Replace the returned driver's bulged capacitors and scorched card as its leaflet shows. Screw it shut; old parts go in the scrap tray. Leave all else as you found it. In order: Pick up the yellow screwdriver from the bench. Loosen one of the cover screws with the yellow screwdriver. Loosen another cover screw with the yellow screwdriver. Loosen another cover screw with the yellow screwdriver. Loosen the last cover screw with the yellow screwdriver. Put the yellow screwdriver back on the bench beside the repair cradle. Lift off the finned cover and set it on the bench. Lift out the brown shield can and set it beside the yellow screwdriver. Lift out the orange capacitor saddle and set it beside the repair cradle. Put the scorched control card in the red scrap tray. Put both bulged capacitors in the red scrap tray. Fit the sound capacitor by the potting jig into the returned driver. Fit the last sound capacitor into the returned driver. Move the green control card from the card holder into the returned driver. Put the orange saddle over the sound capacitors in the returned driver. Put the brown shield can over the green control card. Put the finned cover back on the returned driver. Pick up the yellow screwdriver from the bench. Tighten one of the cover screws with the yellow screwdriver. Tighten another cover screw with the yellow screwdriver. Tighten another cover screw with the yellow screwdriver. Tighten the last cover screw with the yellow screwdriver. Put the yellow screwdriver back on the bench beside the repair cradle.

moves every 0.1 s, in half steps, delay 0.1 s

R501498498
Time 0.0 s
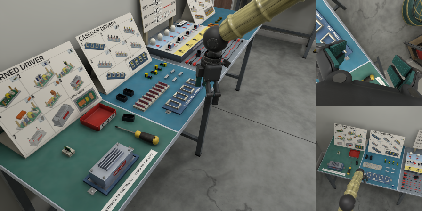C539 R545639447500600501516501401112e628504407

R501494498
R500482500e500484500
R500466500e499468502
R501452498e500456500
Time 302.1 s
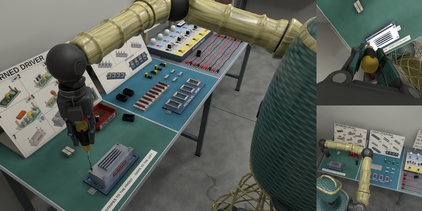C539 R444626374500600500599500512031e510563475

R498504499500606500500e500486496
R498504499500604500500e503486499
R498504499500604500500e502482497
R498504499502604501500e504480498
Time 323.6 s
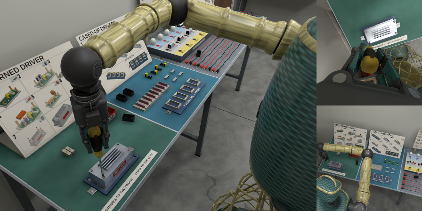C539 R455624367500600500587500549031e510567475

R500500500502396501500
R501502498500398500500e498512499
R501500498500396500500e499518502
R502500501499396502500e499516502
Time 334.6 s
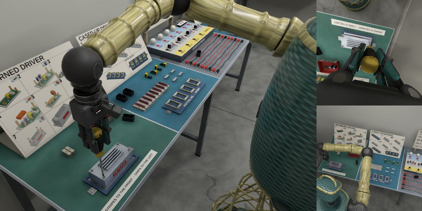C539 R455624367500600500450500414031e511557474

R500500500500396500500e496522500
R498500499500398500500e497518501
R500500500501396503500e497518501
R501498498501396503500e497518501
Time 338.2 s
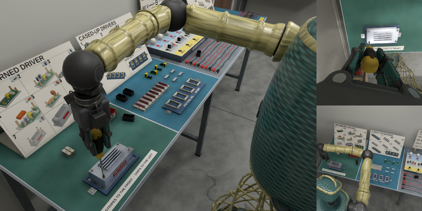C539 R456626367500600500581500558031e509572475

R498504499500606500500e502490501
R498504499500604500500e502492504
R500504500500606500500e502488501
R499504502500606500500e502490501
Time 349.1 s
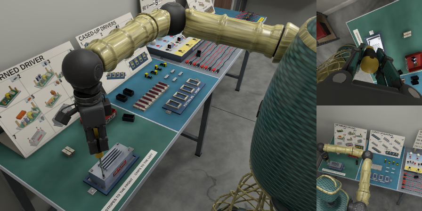C539 R455625367500600500460500592031e509576475

hold
R500502500
R500504500
R501508498
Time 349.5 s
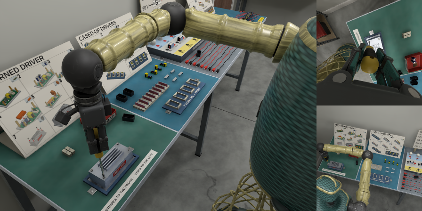C539 R455626367500600500460500591031e509576475

R501510498500508500500e500508500
R500508500500544500500e500506500
R500508500500582500500e501506503
R500506500500600500500e500498500
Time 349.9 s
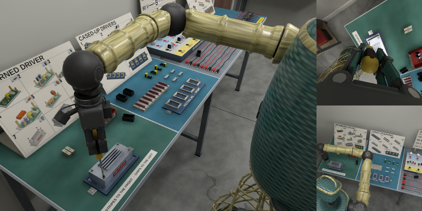C539 R455626367500600500480500598031e509577475

R500506500501604498500e500498500
R500506500501606498500e500500500
R498506499501606498500e500498500
R500506500500600500500
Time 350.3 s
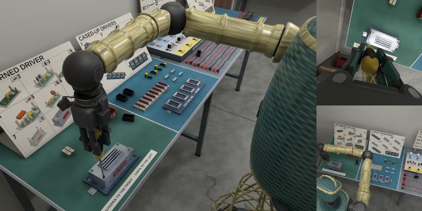C539 R455626367500600500554500584031e509576475

R501506498500586500500e502496504
R500506500500570500500
R498506499500562500500e500502500
R498506499500560500500
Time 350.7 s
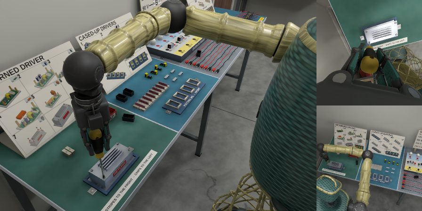C539 R455627367500600500592500539031e509574475

R498506499500560500500e500500500
R500506500500560500500
R500506500500560500500e501504503
R500506500500562500500
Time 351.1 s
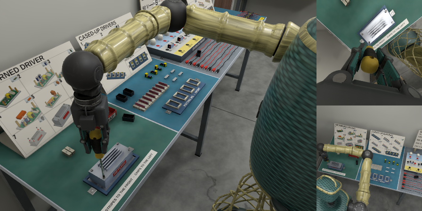C539 R455627367500600500600500497031e509573475

R498506499500562500500e500500500
R499506502500558500500
R499506502500544500500
R499506502500530500500e500502500
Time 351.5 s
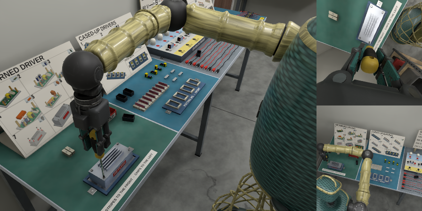C539 R455627367500600500590500457031e509572475

R500506500500524500500
R500506500500522500500
R500506500500522500500
R500506500500524500500e501504503
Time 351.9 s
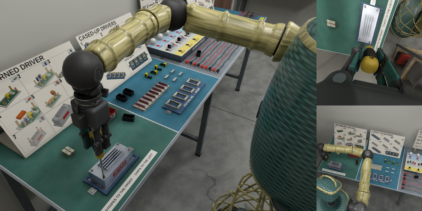C539 R455627367500600500582500443031e509571475

R500500500500492500500
hold
hold
hold
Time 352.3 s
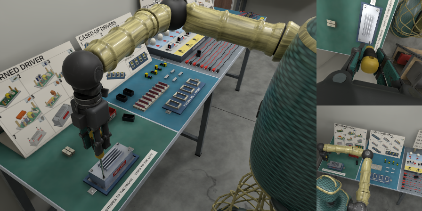C539 R455627367500600500583500445031e509571475

hold
R500500500500504500500
R498498499500506500500
R498496499500500500500
R501494498502494501500
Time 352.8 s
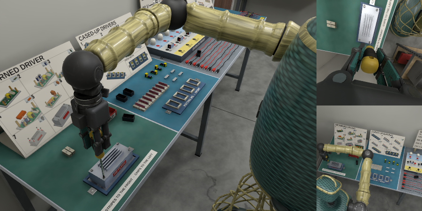C539 R455627367500600500582500443031e509571475

R501492498502504501500e499498497
R500490500500514500500
R500488500500508500500
R500484500500490500500
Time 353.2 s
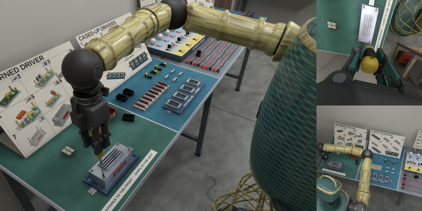C539 R455625367500600500580500440031e509570475

R501480498500452500500e499496497
R503476499500418500500e501504503
R508484510500404500500e504508512
R516494524500402500500e510510525
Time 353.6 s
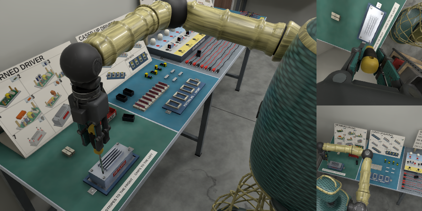C539 R455621367500600500595500469031e509569475

R527500543500402500500e519516545
R538500559500400500500e529516563
R546500571500402500500e537512573
R548500577500402500500e542514576
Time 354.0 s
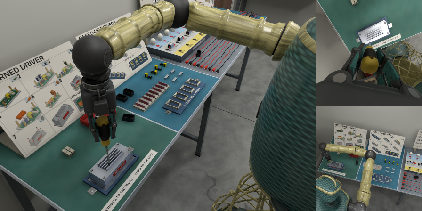C539 R461620375499600500591500541031e513572484

R547498576501400498500e545514575
R542500569501400498500e543512564
R531500552501400498500e533510546
R521502534501400498500e521514530
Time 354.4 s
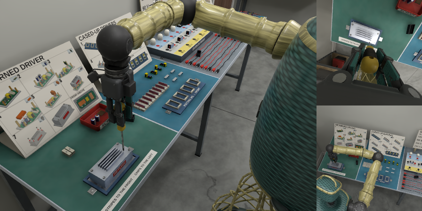C539 R470620391499600500540500592031e523575500

R512514519501400498500e511518516
R505526508500408500500e505524508
R502518501500442500500e498516503
R501508498
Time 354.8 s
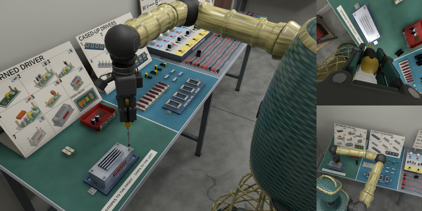C539 R473623396500600500469500595031e526579504

hold
hold
R500502500
R499506497
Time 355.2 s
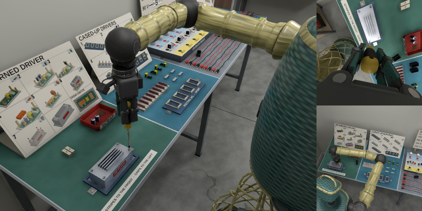C539 R473624396500600500460500592031e526580504

R499510497
R501510498500506500500
R500506500500542500500e502504504
R498504499500582500500e500502500
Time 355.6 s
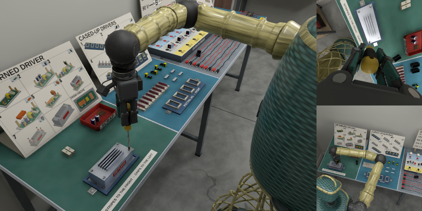C539 R473626396500600500462500592031e526580504

R497504498500600500500e498500496
R497504498500604500500e500494500
R497504498500606500500e500494500
R498504499500606500500e500496500
